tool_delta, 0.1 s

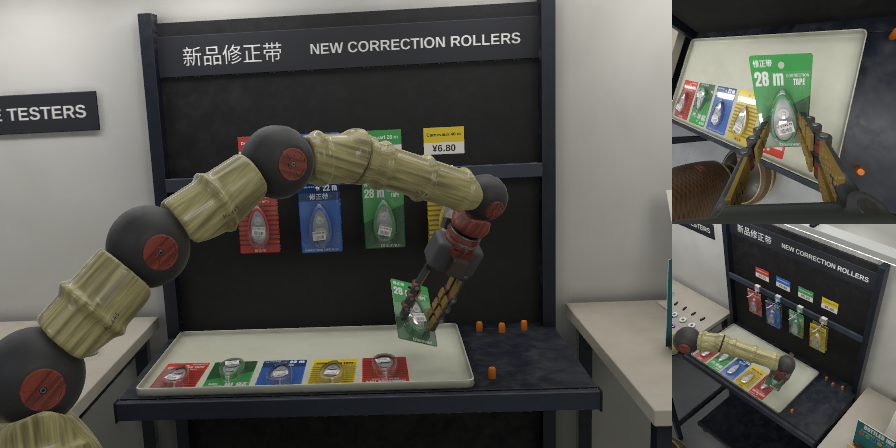R 142 446 1452, -40 85 34, 91 34 24, 46. Base. Camera 566, -1 18 98, 100 5 0

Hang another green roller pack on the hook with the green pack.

R532482494504540488497 B500500500
